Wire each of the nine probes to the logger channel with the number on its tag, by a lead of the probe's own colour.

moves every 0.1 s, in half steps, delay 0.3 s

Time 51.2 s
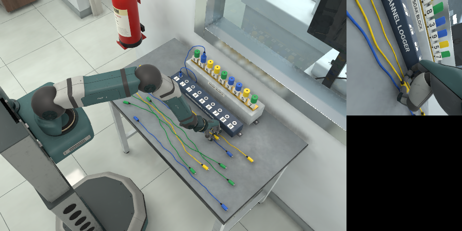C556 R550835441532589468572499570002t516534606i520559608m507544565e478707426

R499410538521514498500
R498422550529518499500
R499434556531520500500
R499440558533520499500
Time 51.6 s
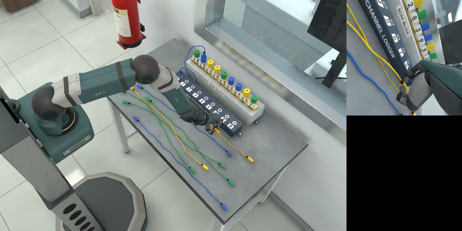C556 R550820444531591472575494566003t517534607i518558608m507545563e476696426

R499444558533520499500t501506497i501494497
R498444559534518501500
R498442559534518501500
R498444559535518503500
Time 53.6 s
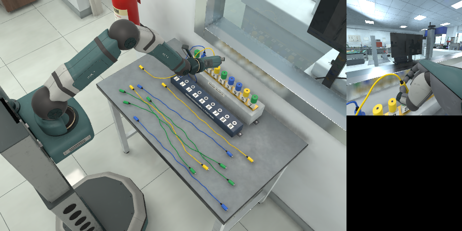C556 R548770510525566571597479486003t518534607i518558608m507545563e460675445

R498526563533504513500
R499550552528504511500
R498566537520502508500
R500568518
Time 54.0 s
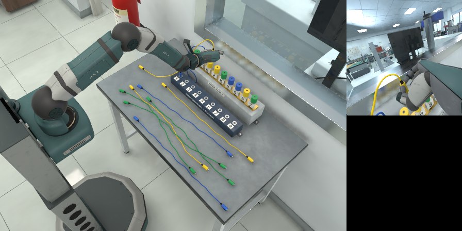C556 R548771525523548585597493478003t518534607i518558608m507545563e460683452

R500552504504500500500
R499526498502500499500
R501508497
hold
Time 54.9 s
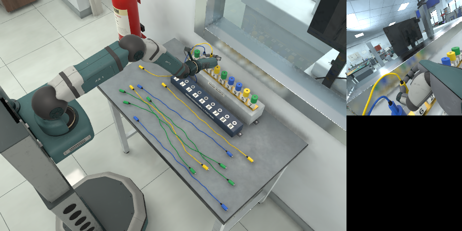C556 R548785532522538590597500476003t518534607i518558608m507545563e462701457

R498506496496498493500
R497508495496498491500
R500508496496498491500
R501508497
R500506500
R500506500
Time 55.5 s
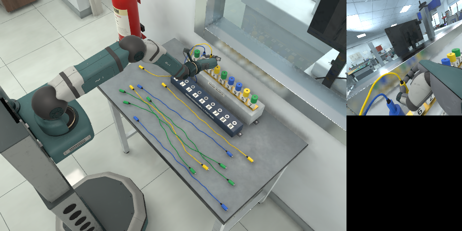C556 R548787531523539589597495477003t518534607i518558608m507545563e463702457

R500508500
R500510500
R500508500
R500506500
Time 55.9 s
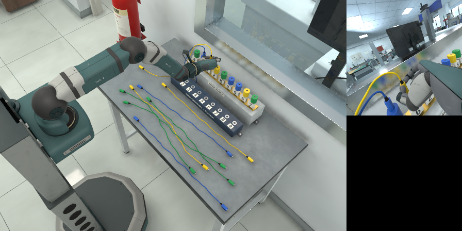C556 R548788531523540589597493478003t518534607i518558608m507545563e463704457

hold
Rt500509496i502491496m500500501
Rt500516491i503485491m500499502
Rt502524485i505479485
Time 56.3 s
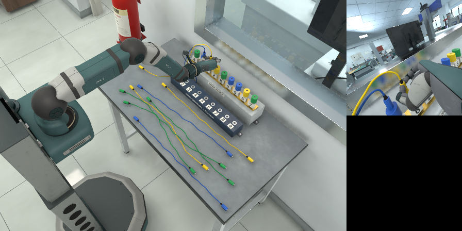C556 R548789531523540589597493478003t518534606i518558608m507545563e463705457

R500504500i504479484m499500500
Ri504478484m500501499
R498510501t502524484
R498516501
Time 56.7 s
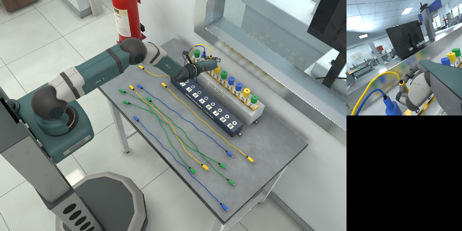C556 R548789531523540589597493478003t518534606i519558608m507544564e463705457

R498522501
R498524501
R496528502
R496526502
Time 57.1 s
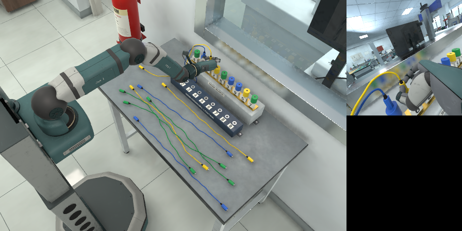C556 R547790531524539589597493478003t519534607i519558608m507545563e463706457

R497520499498500501500
hold
hold
hold
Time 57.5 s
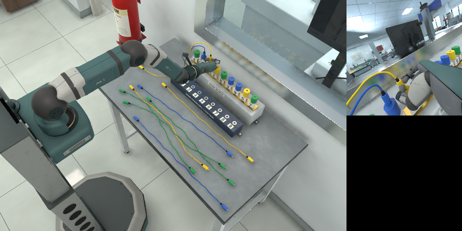C556 R547792531523539589597493478003t519534607i519558608m507545563e463708457

hold
hold
hold
hold
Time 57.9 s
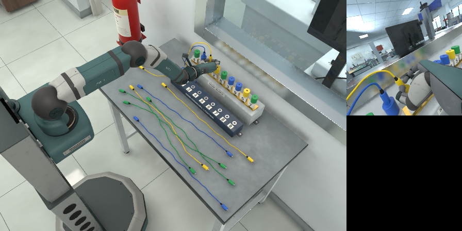C556 R547793531524540589597492478003t519534607i519558608m507545563e463708457

hold
hold
hold
hold
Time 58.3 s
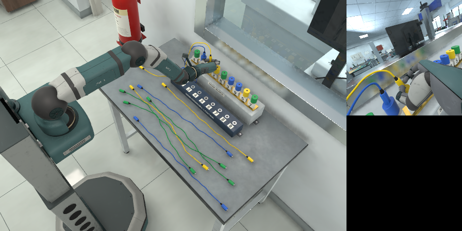C556 R547793531523540589597492478003t519534607i519558608m507545563e463708457

hold
hold
hold
hold
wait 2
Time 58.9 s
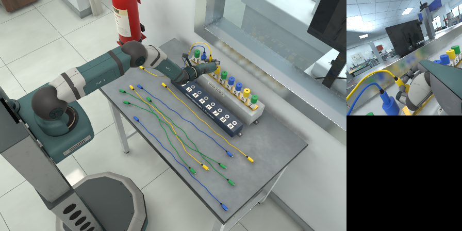C556 R547793531523540589597492478003t519534607i519558608m507545563e463708457

hold
R498504501
R500504500
R501504497
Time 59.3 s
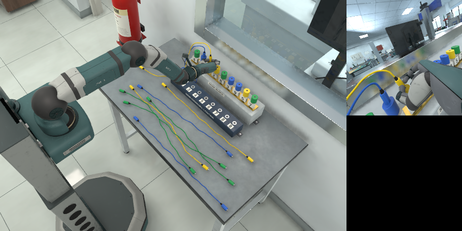C556 R547793531523540589597492478003t519534607i519558608m507545563e463708457

R502504495
R502504495t501524482i504479485m500500499
R502504495
hold
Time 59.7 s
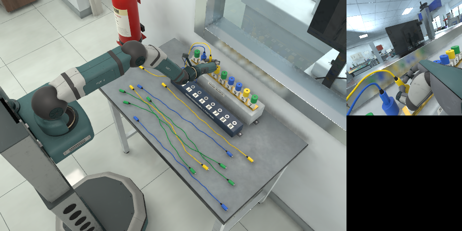C556 R547793531524540589597492478003t519534608i519558608m507545563e463708457

R501506497
hold
R502504499500500500500t503526480i504481488
Rt503518489i503485491
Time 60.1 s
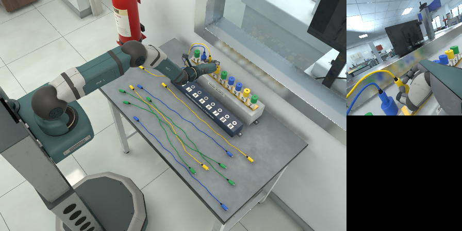C556 R547793530524540588597492477003t518533608i519556607m507545562e463708457

Ri503484490
Rt503519488
Rt504520487i504483488
R500502500t504520486i504482487
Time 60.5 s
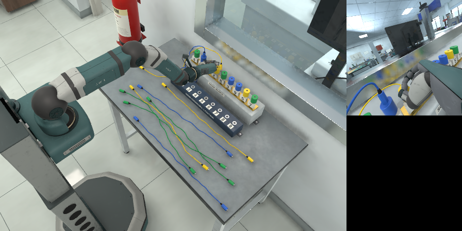C556 R548794530524540588597492477000t517542604i520551605m507545562e463708457

hold
hold
Rt503516489i503486490m500501498
Rt503511492i503490493
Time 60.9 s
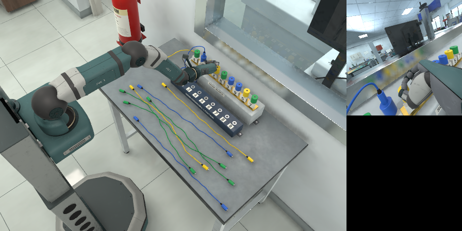C556 R548794530524540588597492477000t517542605i520550606m507545562e464708457

Rt502507495i502494496m500501497
Rt501502497i501499498
Rt500497500i500503501
Ri500503502m500499503
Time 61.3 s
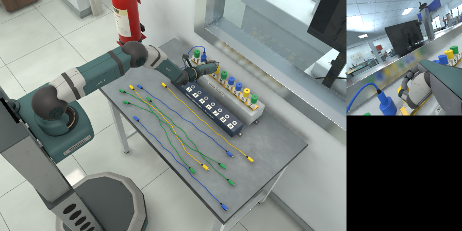C556 R548794530524540588597492477000t517542605i520550606m507546560e464708457

Ri500503502m500498505
Rt501505497i501496498m500498507
Rt502514491i503487491
Rt504521485i505481484m500500502
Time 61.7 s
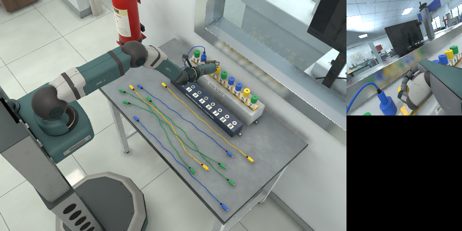C556 R548794530524540588597492477000t517539605i520553606m507546559e464708457

Rt503517488i504485488m500501498
R499496498t503514490i504487490m500500498
R495476485500502500500t502506495i502495495m500500501
R490452465498502501500t501492500i500509500m500499505
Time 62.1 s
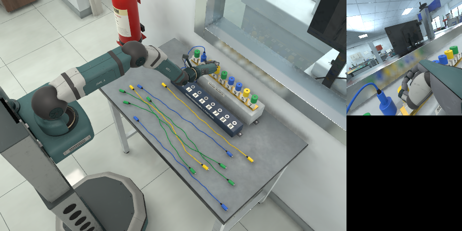C556 R548794530524540588597492477000t517541604i519551606m506544565e464708457

R484432443491504500500t500485501i499518502m500500509
R474430433483502497500t499483504i497518504m500500509
R462446436471496496500t499489503i498510503
R451468446465492497500t500496502i498502501
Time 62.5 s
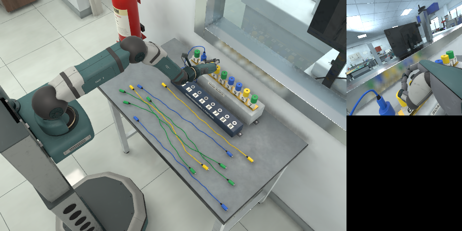C556 R546787524525542587597492476000t518539603i522555605m506543567e464701455

R444488458463488498500
R444502467463486498500t500501500
R446510475463484498500i499499499
R445514478463482498500t500502500
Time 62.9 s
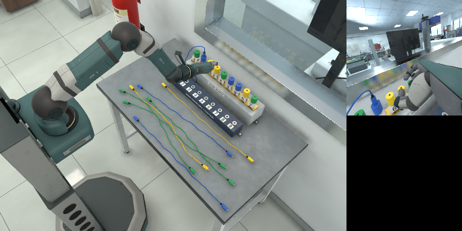C556 R538778511524558578597485481016t517525606i519568609m506544574e461681449

R444514481463480498500i500499500
R444514481466480499500i500499500
R446516480466478499500i500499500
R447516479466478499500t500501500i500499500
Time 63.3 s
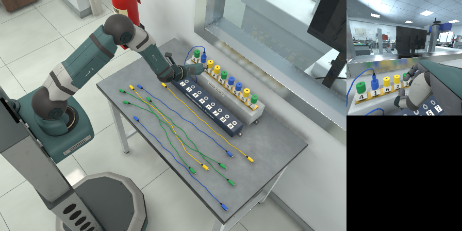C556 R526781504517576563598480497014t517527606i517567608m506544574e456672447

R448514481469478500500i500499500
R447514482469476500500
R447516482469474500500
R446516480470474501500
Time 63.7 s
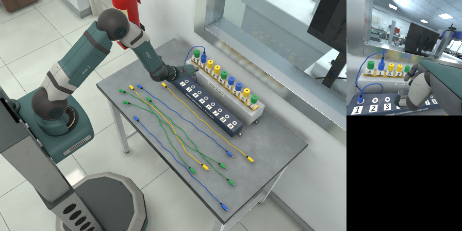C556 R515785499510589545597481517012t517528606i517566608m506544574e453666446

R448514481471474501500
R448514481471474501500
R448516481471472501500
R451514482474472502500
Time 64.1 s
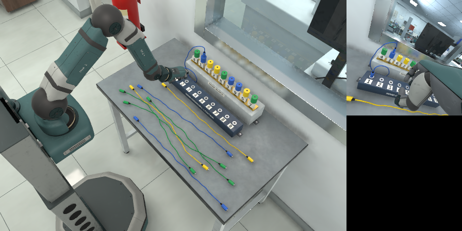C556 R503789494504597525591487538012t517528606i518566608m506544574e449662446

R459512484479476502500
R468510489485482501500
R481506494491490500500
hold
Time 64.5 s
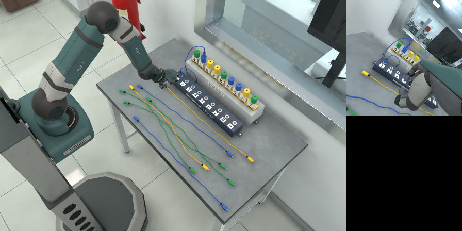C556 R493792489501600506582496557012t517528606i518566608m506544574e446659446

hold
hold
B497500500
B489500500
B477500500
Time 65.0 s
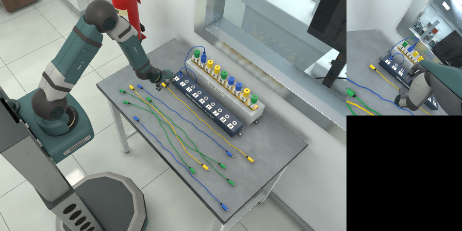C556 R490793488500600501578499563012t517528606i518566608m506544574e445658447

R496496497500500500500 B466500500
B456500501
B447500501
B440500501
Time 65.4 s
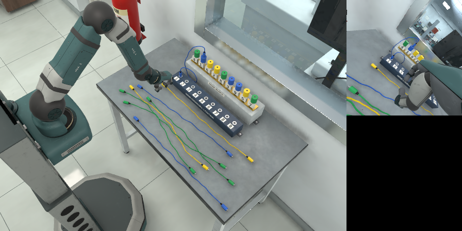C556 R487793485500600500578500563012t517528606i518566608m506544574e442658444

B435500500
B432500500
B431500500
B432500501
